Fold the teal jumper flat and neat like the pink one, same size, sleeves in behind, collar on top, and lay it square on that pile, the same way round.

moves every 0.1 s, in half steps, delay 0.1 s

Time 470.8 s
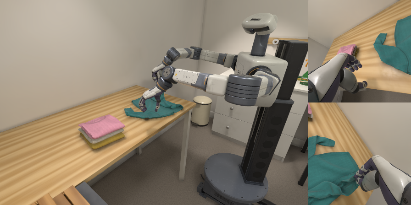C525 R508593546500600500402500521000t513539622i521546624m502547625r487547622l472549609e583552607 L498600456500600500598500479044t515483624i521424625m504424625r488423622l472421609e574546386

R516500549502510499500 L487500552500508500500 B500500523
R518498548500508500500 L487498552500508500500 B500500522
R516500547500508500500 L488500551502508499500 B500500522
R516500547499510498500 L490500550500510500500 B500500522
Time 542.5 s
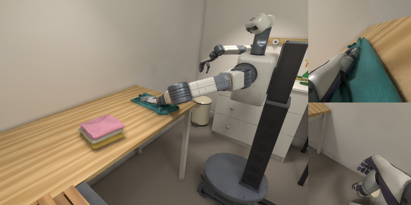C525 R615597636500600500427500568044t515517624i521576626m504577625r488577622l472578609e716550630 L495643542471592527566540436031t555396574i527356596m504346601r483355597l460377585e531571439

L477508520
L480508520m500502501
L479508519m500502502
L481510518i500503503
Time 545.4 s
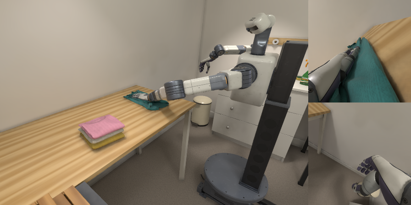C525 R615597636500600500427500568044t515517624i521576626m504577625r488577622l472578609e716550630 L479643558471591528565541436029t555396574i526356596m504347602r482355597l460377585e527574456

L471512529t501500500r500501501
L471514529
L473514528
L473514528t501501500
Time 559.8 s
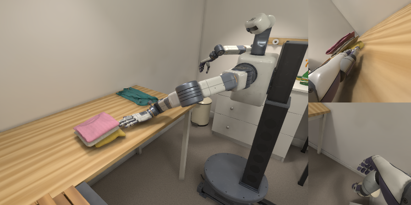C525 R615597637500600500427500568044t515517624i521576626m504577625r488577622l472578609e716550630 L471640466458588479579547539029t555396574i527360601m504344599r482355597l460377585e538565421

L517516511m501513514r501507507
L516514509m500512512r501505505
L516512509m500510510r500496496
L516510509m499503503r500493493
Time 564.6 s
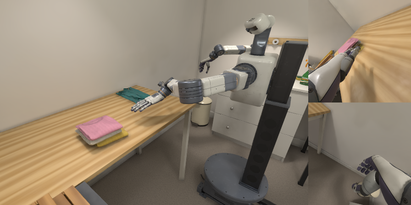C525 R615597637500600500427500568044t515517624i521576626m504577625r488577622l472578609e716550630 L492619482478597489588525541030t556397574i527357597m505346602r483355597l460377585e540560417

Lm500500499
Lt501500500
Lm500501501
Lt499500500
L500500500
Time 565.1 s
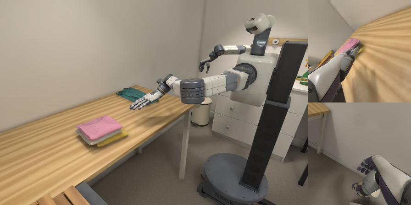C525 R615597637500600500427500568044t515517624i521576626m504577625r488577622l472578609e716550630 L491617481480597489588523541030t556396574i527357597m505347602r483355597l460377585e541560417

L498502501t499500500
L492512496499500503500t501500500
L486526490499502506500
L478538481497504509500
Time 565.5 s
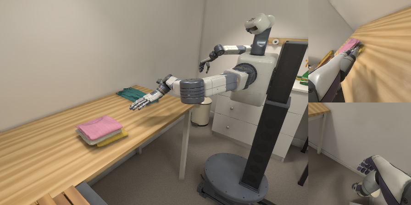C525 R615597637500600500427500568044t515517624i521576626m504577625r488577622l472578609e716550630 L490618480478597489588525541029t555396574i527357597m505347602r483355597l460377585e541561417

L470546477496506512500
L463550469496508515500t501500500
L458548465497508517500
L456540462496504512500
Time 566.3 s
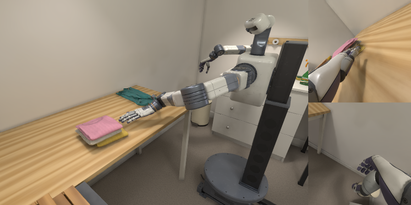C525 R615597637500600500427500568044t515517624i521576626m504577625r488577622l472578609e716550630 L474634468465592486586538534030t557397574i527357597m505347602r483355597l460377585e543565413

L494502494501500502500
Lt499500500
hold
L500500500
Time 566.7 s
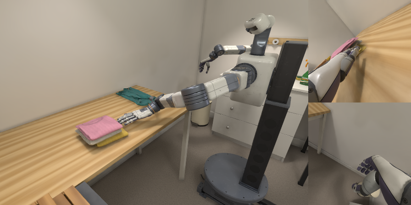C525 R615597637500600500427500568044t515517624i521576626m504577625r488577622l472578609e716550630 L473635466464592486585539535029t555396574i527357597m505347602r483355597l460377585e543565413

L495500496t501500500
L490500492
L488500489
L488500489
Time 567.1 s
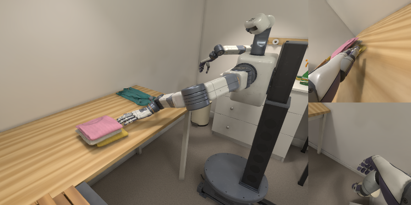C525 R615597637500600500427500568044t515517624i521576626m504577625r488577622l472578609e716550630 L471635465464592486585539535029t556396574i527357597m505347602r483355597l460377585e544565413

L488500489t501500500
L487500487
L485500488t499500500m499500501
L486500490t497499500
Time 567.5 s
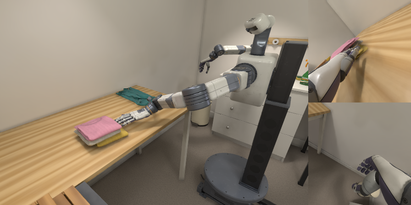C525 R615597637500600500427500568044t515517624i521576626m504577625r488577622l472578609e716550630 L468635463464592486585539534030t557396574i527357597m505347602r483355597l460377585e544565412

L493500493498500501500m499500500
L498500497t499500500m499499499
Lm500499499
hold
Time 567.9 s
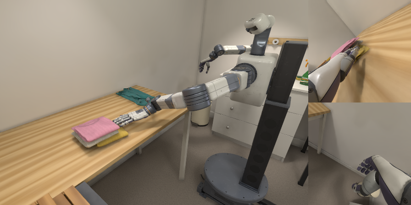C525 R615597637500600500427500568044t515517624i521576626m504577625r488577622l472578609e716550630 L467635461463592485585540534029t554396574i527357597m504346602r483355597l460377585e544565412

hold
hold
L501502502500496500500
L502504506500490500500e487496516
L502506506500488500500e482496524
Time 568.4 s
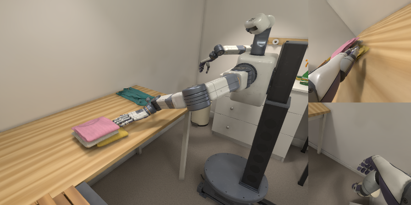C525 R615597636500600500427500568044t515517624i521576626m504577625r488577622l472578609e716550630 L467635462464592485585540536030t555396574i527357597m504346602r483355597l460377585e543565413

L502504506500488500500
L502506503500486500500
L501504504500488500500
L501502504500494500500
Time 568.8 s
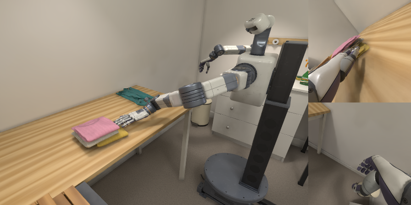C525 R615597637500600500427500568044t515517624i521576626m504577625r488577622l472578609e716550630 L468636463465592481581540544030t555396574i527357597m504346602r483355597l460377585e540565418

hold
hold
hold
L500504500
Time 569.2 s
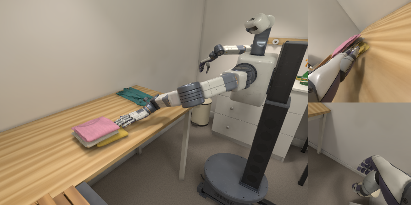C525 R615597636500600500427500568044t515517624i521576626m504577625r488577622l472578609e716550630 L468636463466592481580539545030t555396574i527357597m504346602r483355597l460377585e540565418

L500510500
L500514500
L503514501i500499499m500503503
L503516501
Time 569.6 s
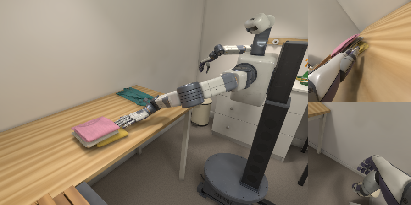C525 R615597637500600500427500568044t515517624i521576626m504577625r488577622l472578609e716550630 L468638463465591480579540545032t555396574i527355595m504345600r483354596l460377585e539565419

L502516499i500500499m500503503
L502516499i500501501m500503503
L502516499r499502503
L502516499i500504504m500505505r499503504
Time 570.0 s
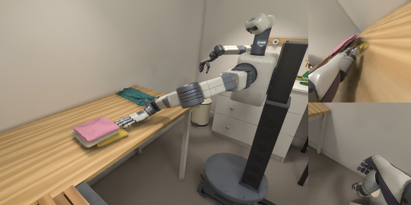C525 R615597637500600500427500568044t515517624i521576626m504577625r488577622l472578609e716550630 L468639463464591480579542545033t555396574i527353593m504343597r483352594l460376583e539566419

L502516499i500504505m500504505r499504505
L503518501i500505505r500505506
L503520501i500504505
L503520501503500493500m501506506r500506507
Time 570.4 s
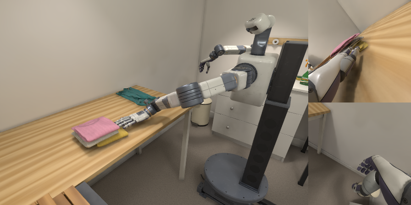C525 R615597637500600500427500568044t515517624i521576626m504577625r488577622l472578609e716550630 L468639463463591479579543545033t555396574i527354593m504343597r482352594l460375583e539566420

L503520501i500506508m501506507l500503503
L503522501i500507508r499507508
Lr499508509l500504504
Li500508509m501507508
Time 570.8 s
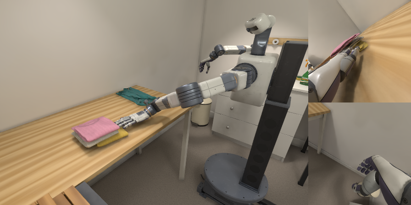C525 R615597637500600500427500568044t515517624i521576626m504577625r488577622l472578609e716550630 L467639463463590478578543545033t555396574i527354593m504344598r482353594l460376583e538566420

Li500507508m501507509r500509510
Lm501508509
Li500508509m501509510r500510510
Lm501510511r500510511l500504504
Li500509510m501510511r500510511l500504504
Li500509510m501510511r500510511l500503504
L507526503i500509510m501511511l500502503
L509524503i501509510l500503504
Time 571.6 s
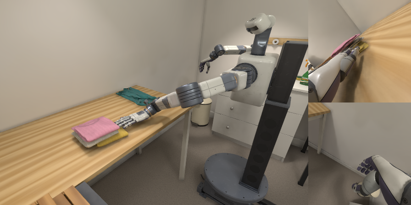C525 R615597637500600500427500568044t515517624i521576626m504577625r488577622l472578609e716550630 L467639463462590478578544545031t555396574i527355596m504345600r482354597l460377585e538566420

L511524505i500510510m501511511r500510510
L514524507i500509509
L518524512r500509509
L518524512i500509509m500511511r500509509
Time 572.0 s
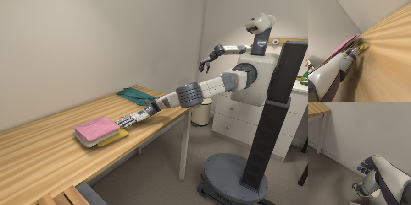C525 R615597637500600500427500568044t515517624i521576626m504577625r488577622l472578609e716550630 L469639464462590478578544545030t555396574i527356597m504346601r482355597l460378586e538566420

L518522512r500510509l500502502
L518522512
L519522514
L520522513l501501501
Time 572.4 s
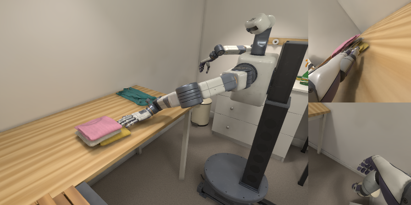C525 R615597636500600500427500568044t515517624i521576626m504577625r488577622l472578609e716550630 L471638466462590478578544545030t555396574i527357597m504347602r482356598l460378587e538566421

L519522511
L518522512m501510510r500509509
L518522512l500500501
L517522511l500499500
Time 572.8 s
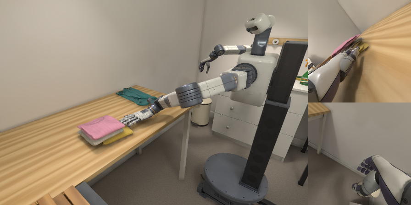C525 R615597636500600500427500568044t515517624i521576626m504577625r488577622l472578609e716550630 L474638467462590478578543545030t555396574i527357597m504347602r482356598l460378586e538567421

L514520510
L513520508r500508509l501503503
Ll500500499
L508522504l500499498
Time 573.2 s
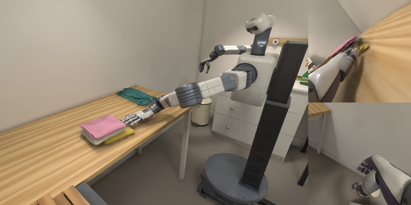C525 R615597636500600500427500568044t515517624i521576626m504577625r488577622l472578609e716550630 L475638468462590478578543545029t555396574i527357598m504347602r482356599l461379588e538567421

L508522504r501509509
Li501507507r501510509l500499497
Ll500499497
L509522506r501509508l499499496
L513522508r500508507
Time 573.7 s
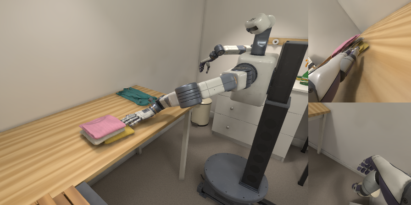C525 R615597636500600500427500568044t515517624i521576626m504577625r488577622l472578609e716550630 L475638469463590478578543545029t555396574i527357597m504347602r482356598l460378586e538567421

L514520510m501509510
L517520511l500500501
L518520512r500507507
L520520516i500507507m501509509l501501503
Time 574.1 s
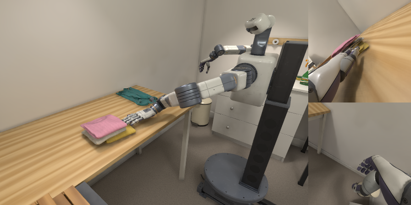C525 R615597636500600500427500568044t515517624i521576626m504577625r488577622l472578609e716550630 L477638470462590479578543545030t555396574i527357597m505346602r482356598l460377585e537567422

L522520514l500499500
L522520514l500499499
L522520514i500506507m501508508
L522518514503500491500r501508509
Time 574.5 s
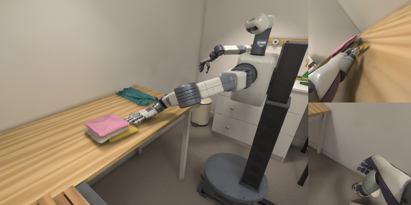C525 R615597636500600500427500568044t515517624i521576626m504577625r488577622l472578609e716550630 L481638473462590479578543545030t555396574i527357597m505346602r482356598l460377585e537568423

L522518514i500507507
L522520514i500505506m500509509r501508508
L522520514m500510509
L522518514i500507506r500508508
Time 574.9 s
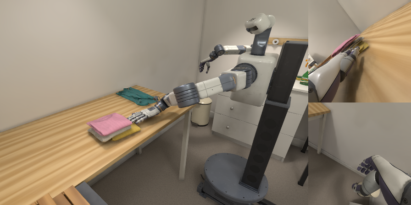C525 R615597636500600500427500568044t515517624i521576626m504577625r488577622l472578609e716550630 L484638475463590478578543546030t555396574i527356596m505346601r483355597l460377585e536568425

L520518516i500510509
L520520516504500492500i500509508m500510510
L522520514i500506506m500511510
L522518514i500507506m500511511
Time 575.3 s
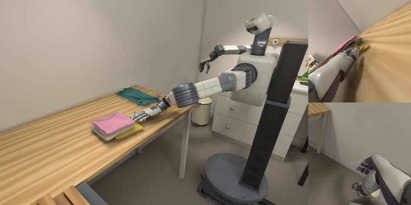C525 R615597637500600500427500568044t515517624i521576626m504577625r488577622l472578609e716550630 L487638478463590479578543546030t555396574i527357597m505347602r482355598l460377585e535569426

L522518514
L522518514i500507507m500510510
L522520514i500507507m500511511
L522518514
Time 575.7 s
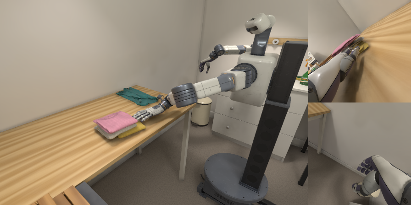C525 R615597636500600500427500568044t515517624i521576626m504577625r488577622l472578609e716550630 L490638480463590479578543546029t555396574i527357597m504347602r482355598l460377585e534570428

L522518514m500511511
L522518514i500507508
L522518514
L520518516r501507507
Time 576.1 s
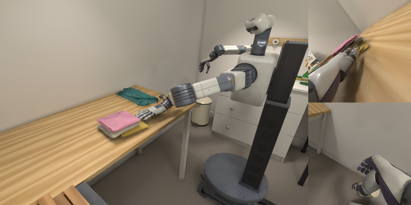C525 R615597636500600500427500568044t515517624i521576626m504577625r488577622l472578609e716550630 L494638483463590479578543546029t555396574i527357597m504347602r482355598l460377585e534571430

L520518516503500491500i500506506m500510510
L522518514
L522518514
L520518513
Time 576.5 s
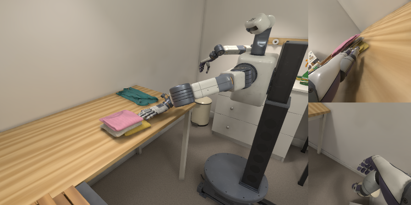C525 R615597636500600500427500568044t515517624i521576626m504577625r488577622l472578609e716550630 L497638486463591478578543547030t555396574i527357597m504346602r482355598l460377585e533571433

L517518511i501506507
L513518508
L512518507m501511511
Li500506506
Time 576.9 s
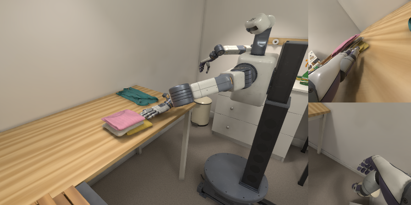C525 R615597636500600500427500568044t515517624i521576626m504577625r488577622l472578609e716550630 L499638487463590478578543547030t555396574i527356597m505346601r482355597l460377585e532572434

hold
hold
Lm500511512
L509518506
L514518510i500507507
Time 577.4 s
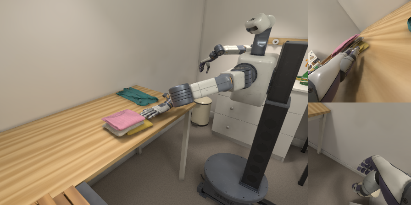C525 R615597636500600500427500568044t515517624i521576626m504577625r488577622l472578609e716550630 L499638487463591478578543547030t555396574i527356596m505346601r483355597l460377585e532572434

L518518512m500513512
L518516512m500514513
L519518514m500513512
L522518514m500512511
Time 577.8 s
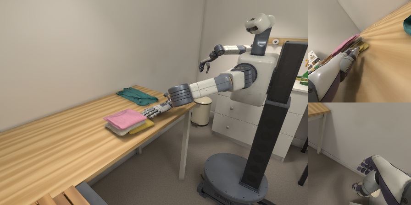C525 R615597636500600500427500568044t515517624i521576626m504577625r488577622l472578609e716550630 L502638489463590478577543547030t555396574i527357597m504347602r482355598l460377585e532573436

L522518514i500506507
L522518514
L522518514
L522516514i500506506
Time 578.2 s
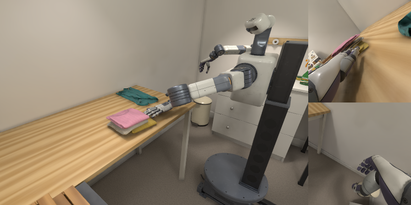C525 R615597636500600500427500568044t515517624i521576626m504577625r488577622l472578609e716550630 L505638492463590478578543547030t555396574i527356597m504347602r482355597l460377585e531574439

L520516516
L519518514504500492500
L519516514
L522516514
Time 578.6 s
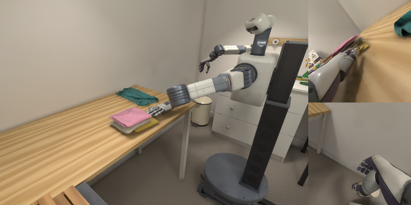C525 R615597636500600500427500568044t515517624i521576626m504577625r488577622l472578609e716550630 L509638494463590478577543547030t555396574i527357597m504347602r482355598l460377585e530576442

L522516514
L520516513502500492500
L519514511
L521514510m501513513
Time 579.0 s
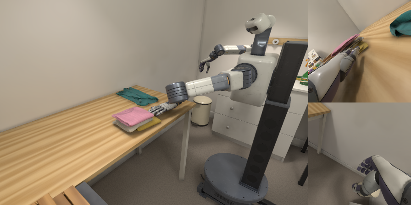C525 R615597636500600500427500568044t515517624i521576626m504577625r488577622l472578609e716550630 L512638497464591479578542547030t555396574i527356596m504346601r482355597l460377585e528573447

L521514510i500507507r501508509
L519512511
L519512511
L521512510i500507507m500513513r501507508
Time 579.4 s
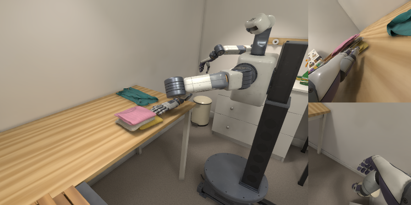C525 R615597636500600500427500568044t515517624i521576626m504577625r488577622l472578609e716550630 L515638500464591479578542547030t555396574i527356596m504346601r482355597l460377585e527569453

L521512510r501507507
L519512511i500507507m500513513
L518512509501498494500i500507508r501507507
L519512511r501508508
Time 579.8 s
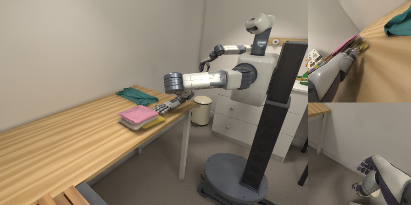C525 R615597636500600500427500568044t515517624i521576626m504577625r488577622l472578609e716550630 L519638502464591479577542547030t555396574i527357597m505346602r483355597l460377585e526566460

L519512511
L518512509
L517512508i500506506
L514512507
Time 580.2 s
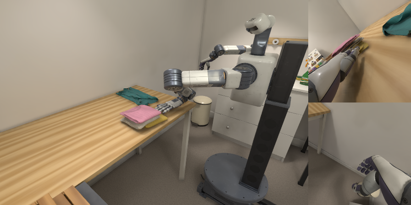C525 R615597636500600500427500568044t515517624i521576626m504577625r488577622l472578609e716550630 L522638505464591478577542547030t555396574i527357597m504347602r483355598l460377585e526563466

L513512506r500507507
L509512503
hold
Lm500512512
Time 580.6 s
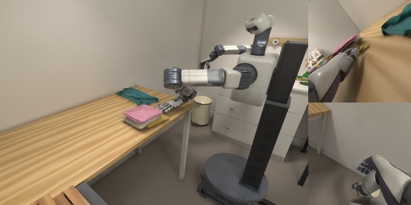C525 R615597636500600500427500568044t515517624i521576626m504577625r488577622l472578609e716550630 L523638505464591478577542547030t555396574i527357597m504347602r483356598l460377585e526563468

hold
Lm500512511
L507504503502500492500m500513511e499484506
Re500500500 L513490508i499506506m500512511e501468512
L514470510506504491500r500505505e502462499
L508448502504510492500i499502502e500452471
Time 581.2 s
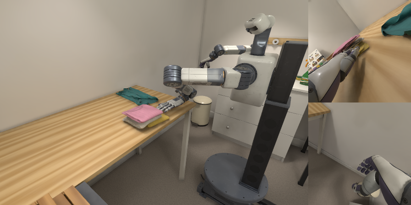C525 R615597637500600500427500568044t515517624i521576626m504577625r488577622l472578609e716550630 L525636506466591478578541547025t555396574i527361601m504352607r482360603l460377585e526557470

L497430488504514495500i500497497m500505505r500496497e502444446
L487418477504516495500i501495495m500493493r500494494e509438422
L482426473508518497500i501495495m500491491r500495494e513444407
L477444472516520502500m500491491
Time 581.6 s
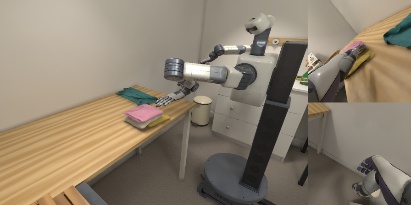C525 R615597637500600500427500568044t515517624i521576626m504577625r488577622l472578609e716550630 L524620504467593485584536539025t555396574i527358599m504354610r483357601l460377585e528545455

L472462473522520505500m500495495
L467472476528520506500m500497497e535520364
L461476478530520506500e549550357
L455478479533520507500e565566356
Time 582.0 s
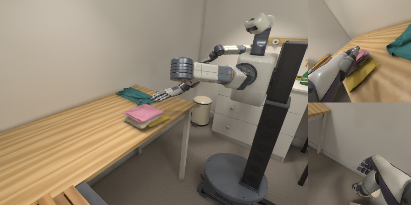C525 R615597637500600500427500568044t515517624i521576626m504577625r488577622l472578609e716550630 L517612499464593507589533532030t555396574i527356597m504347602r483358601l460377585e536548427

L451480477533520507500e579568366
L447482478532520508500e584560387
L446486476532520508500
L446488476532520508500
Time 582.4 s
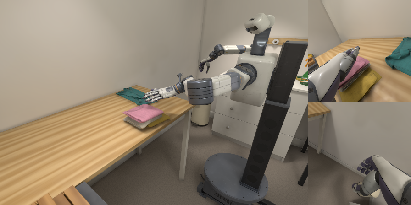C525 R615597636500600500427500568044t515517624i521576626m504577625r488577622l472578609e716550630 L506608496462586533592530525030t555396574i527356597m504347602r483358601l460377585e553561402

L445488474530520506500
L448490472532520505500
L451492470533518507500
L457492468533518507500
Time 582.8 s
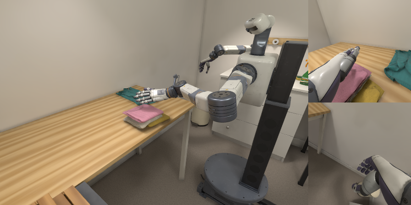C525 R615597637500600500427500568044t515517624i521576626m504577625r488577622l472578609e716550630 L495604491465574557594530518030t555396574i527356597m504347602r483358601l460377585e569568391

L463492462532520501500
L464492457531518492500
L469490456527516487500
L473490460526514488500
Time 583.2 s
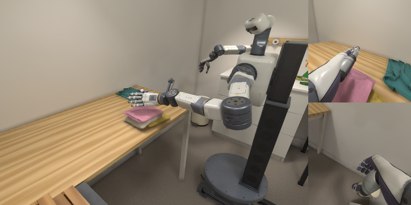C525 R615597636500600500427500568044t515517624i521576626m504577625r488577622l472578609e716550630 L488602483476559577596525511030t555396574i527356597m504347602r483358601l460377585e576567387

L475490462522512490500
L475490462522510490500
Re500500500 L477490462521512488500e484444508
L477494462519512490500e483454511
